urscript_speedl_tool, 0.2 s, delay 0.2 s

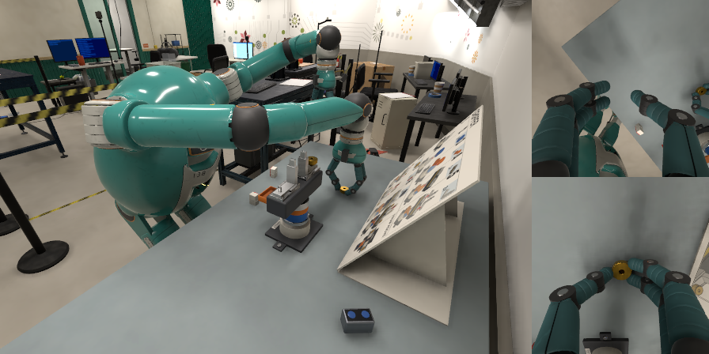R 222 414 654, 0 100 -1, 84 0 -55, 17, tips 0 -17 145, 12 18 146, -12 15 146. L 192 270 906, 1 100 0, 33 -1 -94, 26, tips 0 22 145, 12 -21 147, -12 -21 147. Base. Camera 433, -1 50 87, 100 2 0

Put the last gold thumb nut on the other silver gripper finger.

speedl(in_tool([-0.035, 0.016, -0.104, 0.00, 0.00, 0.17]), a=5) # right
rq_move(252) # right
set_thumb([0.000, 0.008, -0.001]) # right
set_index([0.000, -0.005, -0.002]) # right
set_middle([0.000, -0.010, -0.006]) # right
speedl(in_tool([0.000, 0.000, 0.000, 0.00, 0.00, 0.00]), a=5) # left
rq_move(201) # left
set_thumb([0.000, 0.000, 0.000]) # left
set_index([0.000, 0.000, 0.000]) # left
set_middle([0.000, 0.000, 0.000]) # left
set_base([0.000, 0.000, 0.00])
